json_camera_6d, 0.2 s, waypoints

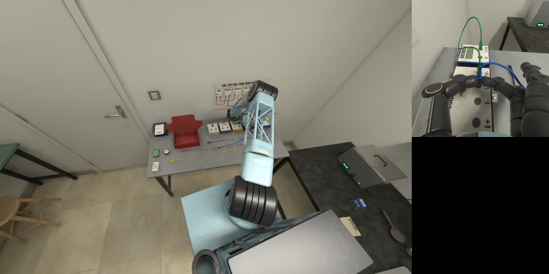R 455 -140 1287, 86 17 48, 17 79 -59, 3, tips 0 -17 159, 30 94 177, 0 10 161, -30 94 176. Camera 1027, 0 -60 -80
{"arm": {"position": [0.455, -0.140, 1.287], "rotation": [0.482, -0.590, -0.648, 0.175, 0.789, -0.589], "gripper": 0.003, "thumb": [0.000, -0.017, 0.159], "index": [0.030, 0.094, 0.177], "middle": [0.000, 0.010, 0.161], "ring": [-0.030, 0.094, 0.176]}}

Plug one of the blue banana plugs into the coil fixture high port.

{"arm": {"position": [0.456, -0.138, 1.291], "rotation": [0.494, -0.583, -0.644, 0.171, 0.792, -0.586], "gripper": 0.001, "thumb": [0.000, -0.006, 0.153], "index": [0.030, 0.094, 0.177], "middle": [0.000, -0.005, 0.153], "ring": [-0.030, 0.094, 0.176]}}
